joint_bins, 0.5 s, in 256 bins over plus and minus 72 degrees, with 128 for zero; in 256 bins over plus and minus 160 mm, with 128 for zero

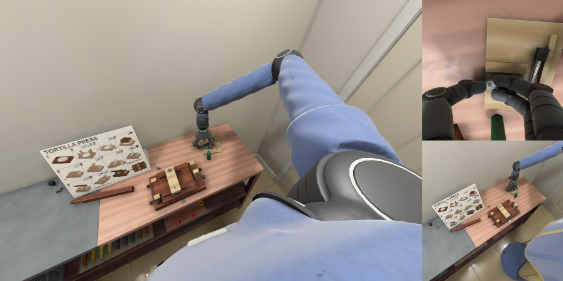R joints 89 45 -121 101 -59 -6 -106, 707 -321 890, -1 0 -100, -33 -94 0, 9, tips 0 -23 159, 15 10 160, -15 8 160. Torso joints 895. Base. Head -30 49. Camera 125 -46 1707, 57 -32 -76, -50 -87 0

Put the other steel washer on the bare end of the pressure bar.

134 129 131 138 121 128 136 0 128 128 128 128 128 128 128 128 128 128 128 128 128 128 128
